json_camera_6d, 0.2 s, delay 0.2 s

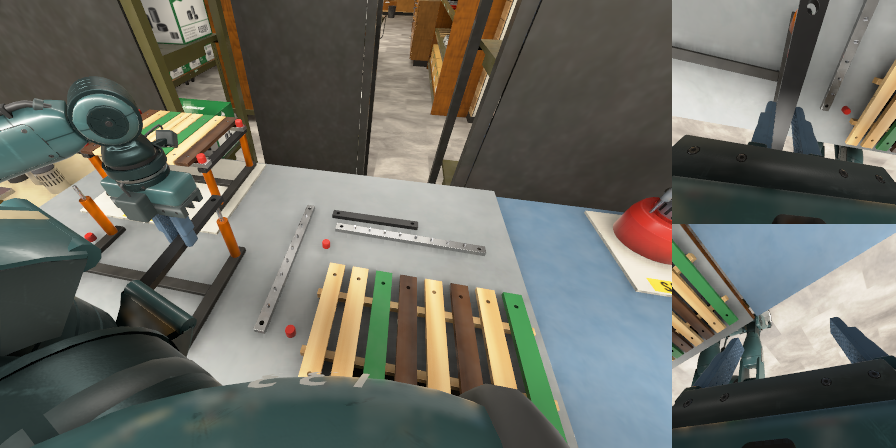R 477 187 175, 0 71 70, 87 35 -35, 110. L -258 21 453, 0 70 71, 98 15 -15, 21. Base. Head 30 45. Camera 516, 0 -71 -70
{"right": {"position": [0.477, 0.187, 0.175], "rotation": [0.495, -0.611, 0.618, 0.869, 0.348, -0.352], "gripper": 0.110}, "left": {"position": [-0.258, 0.021, 0.453], "rotation": [0.210, -0.695, 0.688, 0.978, 0.146, -0.151], "gripper": 0.021}, "base": [0.000, 0.000, 0.000], "head": [0.517, 0.780]}

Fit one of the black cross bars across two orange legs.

{"right": {"position": [0.477, 0.187, 0.175], "rotation": [0.495, -0.611, 0.618, 0.869, 0.348, -0.352], "gripper": 0.110}, "left": {"position": [-0.258, 0.025, 0.459], "rotation": [0.210, -0.695, 0.688, 0.978, 0.146, -0.151], "gripper": 0.000}, "base": [0.000, 0.000, 0.000], "head": [0.516, 0.780]}
